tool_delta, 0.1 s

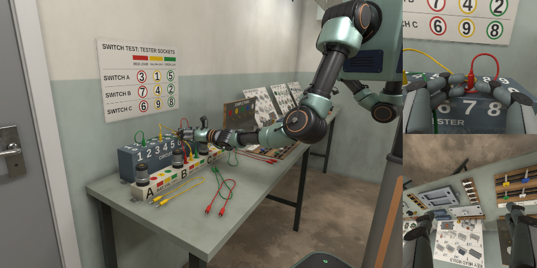R 652 196 1329, -11 89 43, -78 19 -60, 126, tips 0 -75 146, 12 74 147, -12 74 147. L -83 274 1019, -81 -1 58, 58 -2 81, 15, tips 0 17 129, 12 -16 130, -12 -16 130. Base. Camera 420, 0 28 96, 100 -1 0

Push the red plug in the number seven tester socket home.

R499500500500500500500 L500501513499500500499t500500500i500500500m500500501
